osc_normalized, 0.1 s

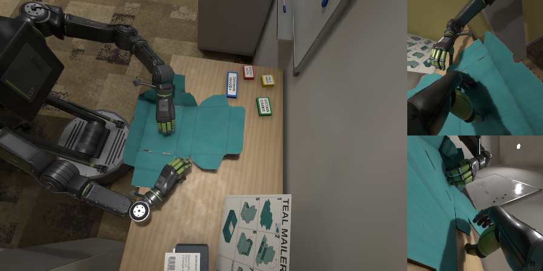R 707 -172 833, 62 50 -61, -9 81 57, 54, tips 15 12 124, 21 82 125, 4 82 125, -12 83 122, -28 85 109. L 566 17 817, 1 -1 -100, -22 98 -1, 69, tips 15 -4 125, 21 -88 126, 4 -88 125, -13 -90 121, -27 -90 109. Base. Camera 792 -353 1689, -5 37 -93, 97 22 4

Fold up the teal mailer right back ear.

[0.000, 0.006, 0.000, 0.013, -0.006, -0.001, -0.15, 0.000, 0.000, 0.000, 0.000, 0.000, 0.000, 0.000, 0.000, 0.000, 0.000, 0.000, 0.000, 0.000, 0.000, 0.000, 0.000, 0.000, 0.000, 0.000, 0.000, 0.000, -0.13, 0.004, -0.046, 0.000, 0.003, 0.028, 0.001, 0.000, 0.019, 0.000, 0.000, 0.000, 0.000, 0.000, 0.000, 0.000, 0.000, 0.000, 0.000]
